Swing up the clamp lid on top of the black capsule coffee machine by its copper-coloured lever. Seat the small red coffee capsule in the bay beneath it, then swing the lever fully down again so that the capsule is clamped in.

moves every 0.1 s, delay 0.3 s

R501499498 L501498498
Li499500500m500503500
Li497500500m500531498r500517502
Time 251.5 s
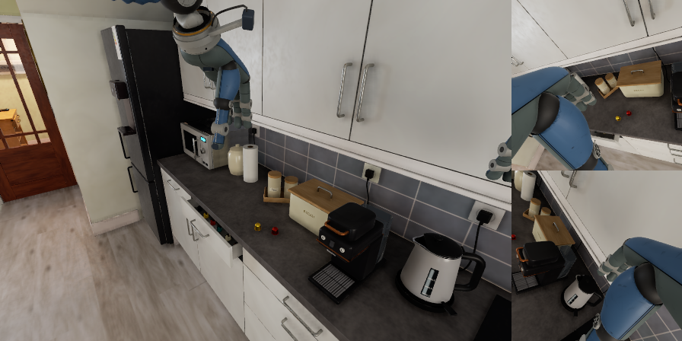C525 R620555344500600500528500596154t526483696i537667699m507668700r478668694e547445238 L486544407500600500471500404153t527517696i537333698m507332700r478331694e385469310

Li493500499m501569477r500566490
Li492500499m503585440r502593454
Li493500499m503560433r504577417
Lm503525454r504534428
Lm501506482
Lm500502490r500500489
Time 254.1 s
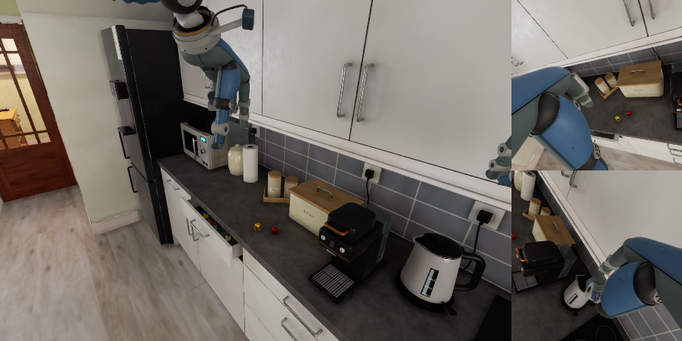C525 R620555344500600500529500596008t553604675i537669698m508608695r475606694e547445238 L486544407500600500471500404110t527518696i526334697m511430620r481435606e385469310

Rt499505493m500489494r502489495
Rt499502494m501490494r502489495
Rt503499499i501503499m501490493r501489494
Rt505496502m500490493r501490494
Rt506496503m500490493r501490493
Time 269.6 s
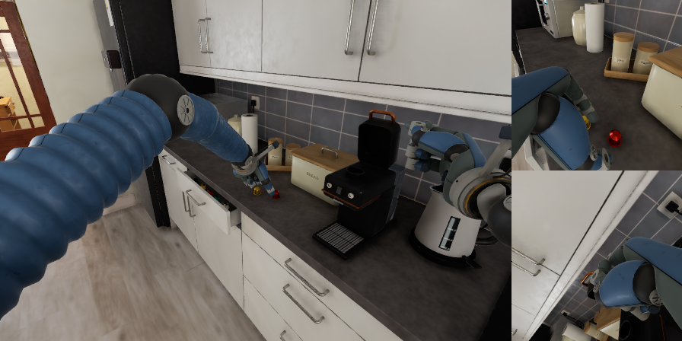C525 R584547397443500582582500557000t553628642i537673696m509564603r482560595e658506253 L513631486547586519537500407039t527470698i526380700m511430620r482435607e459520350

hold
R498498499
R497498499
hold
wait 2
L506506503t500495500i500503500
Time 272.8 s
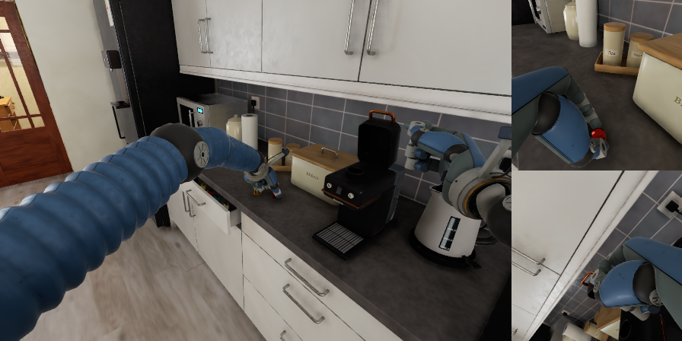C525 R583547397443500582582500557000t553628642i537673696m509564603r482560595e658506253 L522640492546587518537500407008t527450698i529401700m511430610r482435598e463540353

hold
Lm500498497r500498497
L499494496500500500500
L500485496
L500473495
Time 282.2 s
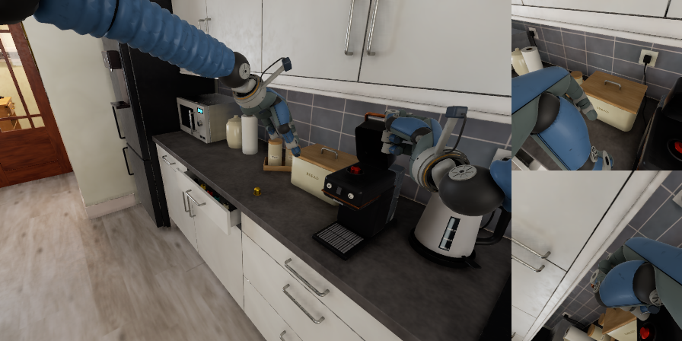C525 R575544413445500583583499555000t553628641i537673696m509564603r482560595e647502267 L532566441550587493486500401054t526480698i527369700m511430620r482435606e423478332

R455532473500502500500 Lt500514499i500486497
R459536475501502501500 Lt499511498i500493498
R464540478
R470540481501501501500i500497501
R477536486
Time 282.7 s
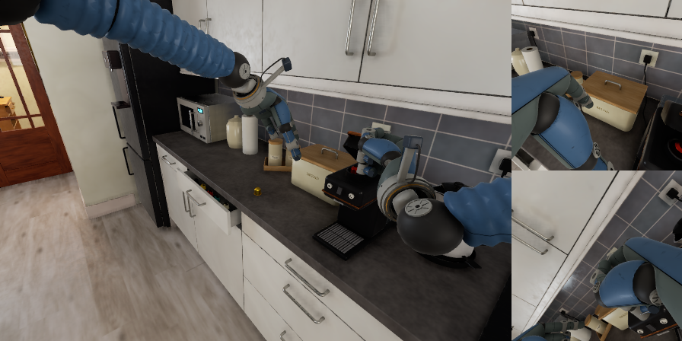C525 R557554401450501586586499550000t554627642i538672697m509564603r482560595e638501278 L532567442550586493486500401104t527512698i527335698m511430620r482435606e424478332

R484531489i500499500
R490524492t499503496i500503499
R494519494i501506498
R495515496
R496513496i501501500
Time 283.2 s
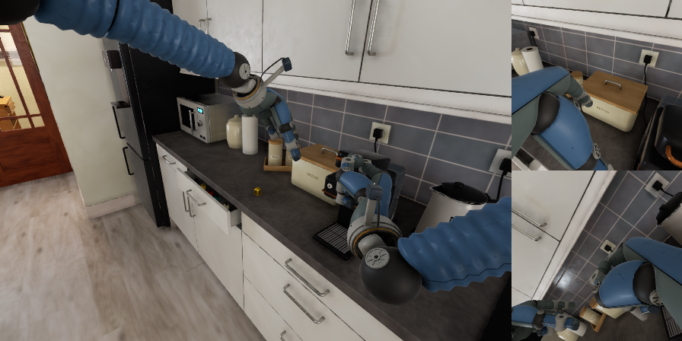C525 R546569395451500587587499549000t554627642i537671697m509564603r482560595e628512292 L532567441550586493486500401109t526517696i526333698m511430620r482435606e424478332

R497513497i500497501
R499513497i500495502
R499513498i498492503
R499515498t500502497i496492503
R499517498i493492503
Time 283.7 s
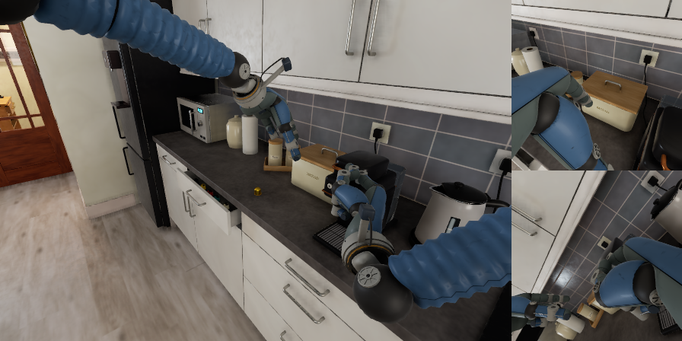C525 R545576394451499587587499549000t553628641i539675695m509564603r482560595e625517296 L532566442550586493486500401109t526517696i526333698m511430620r482435606e424478332

R499517498i492492503
R499513498i492491503
R499512498i492490503
Ri492490503
Ri492489503
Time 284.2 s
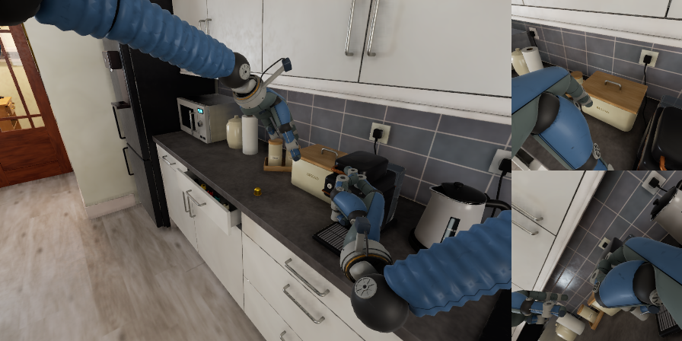C525 R545580394451499587587495549000t554627641i542674696m509564603r482560595e624520298 L532566442550586493486500401109t526517696i526333698m511430620r482435606e424478333

Ri492491503
R498507497i492495502
R498496497i492495502
R497482496
R491467493i492492503
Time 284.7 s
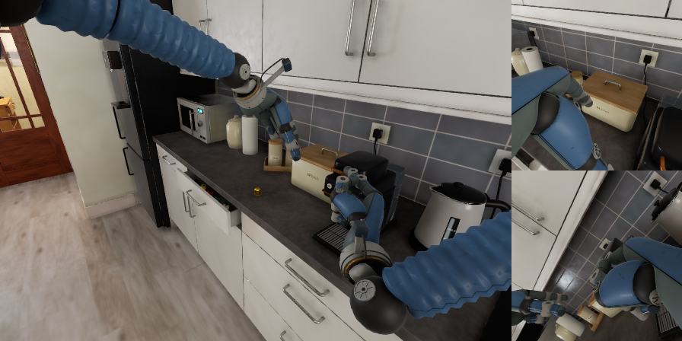C525 R545580395451499587587493548000t554628641i543673697m509564603r482560595e623521299 L532567442550586493486500401109t526517696i526333698m511430620r482435606e424478333

R482458487i493495502
R472459481i498499500
R466469477i502501500
R467480479
R473487484i503501500
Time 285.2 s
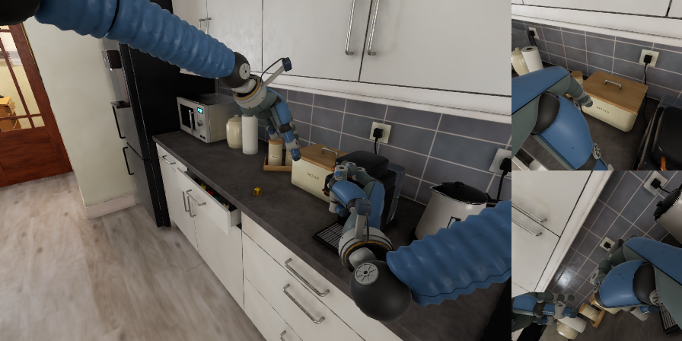C525 R541570392451500587587499549000t553627641i534669697m509564603r482560595e624514295 L532567441550586493486500401109t526517696i526333698m511430620r482435606e424478332

R484492491i502500500
hold
hold
hold
Ri500499501
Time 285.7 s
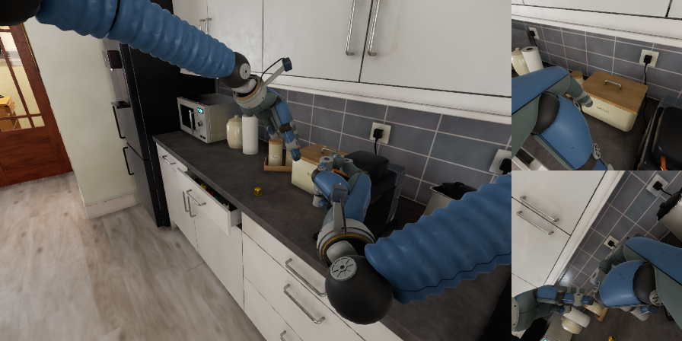C525 R530563385452501588588500548000t553628640i537672696m509564603r482560595e617509298 L532567442550586493486500401109t526517696i526333698m511430620r482435606e424478332

hold
Ri500499501
hold
Ri501499500
Ri501499501
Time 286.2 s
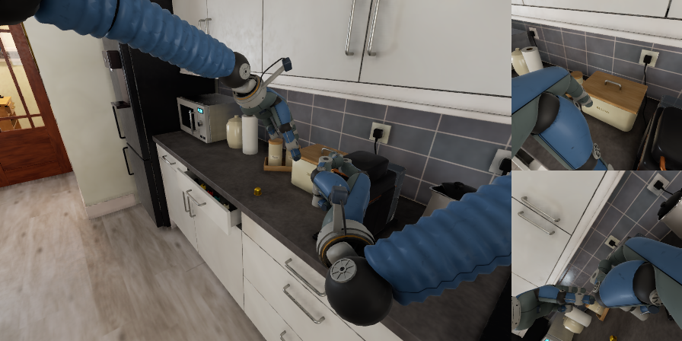C525 R530563385451500587587500549000t553628641i537673696m509564603r482560595e616509298 L532567442550586493486500401109t526517696i526333698m511430620r482435606e424478332

Ri501497501
Ri500497501
Ri500499501
Ri500498501
Ri500498501
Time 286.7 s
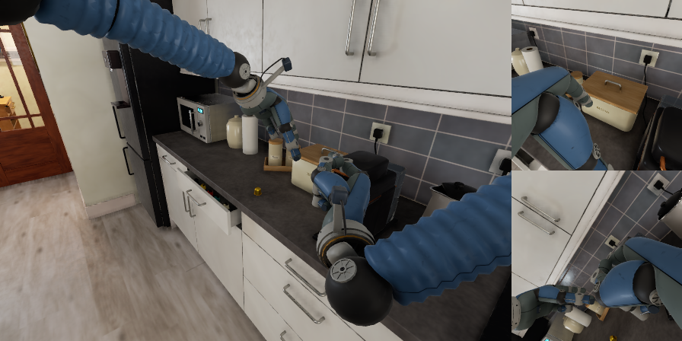C525 R530563385451500587587500549000t553629640i537670697m509564603r482560595e616509298 L532567442550586493486500401109t526517696i526333698m511430620r482435606e424478332

Ri501500500
Ri501501500
hold
hold
hold
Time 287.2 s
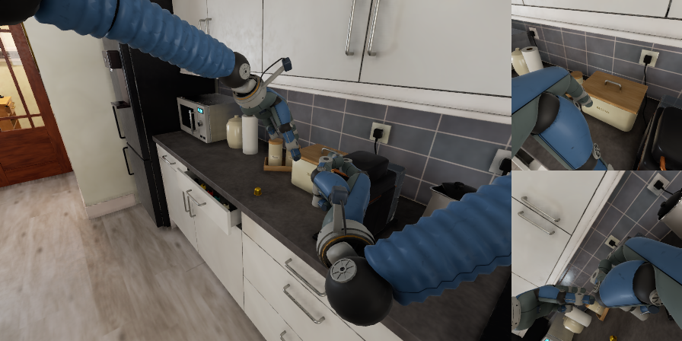C525 R530563385451500587587500549000t553628640i537671697m509564603r482560595e616509298 L532567442550586493486500401109t526517696i526333698m511430620r482435606e424478332

Ri500499501
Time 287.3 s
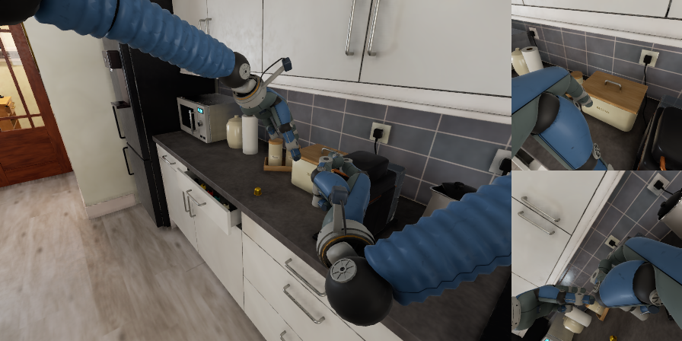C525 R530563385451500587587500549000t553628640i537673696m509564603r482560595e616509298 L532567442550586493486500401109t526517696i526333698m511430620r482435606e424478332

done
